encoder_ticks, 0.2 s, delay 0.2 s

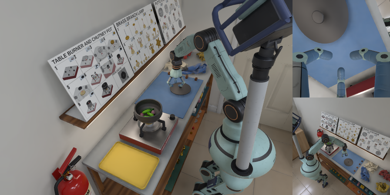R joints 36 36 91 5 48 -152, 431 -322 941, 0 0 -100, -38 93 0, 42, tips 0 -29 133, 25 14 133, -25 14 133. Torso joints 292. Base. Camera 23 810 1791, 40 -67 -62, -88 -47 -7
2458,2452,3087,2107,2594,323,42,0,-29,133,25,14,133,-25,14,133,292,0,0,2048

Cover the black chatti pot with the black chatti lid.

2535,2572,2946,2115,2622,264,44,0,-29,133,26,15,133,-26,15,133,292,0,0,2048
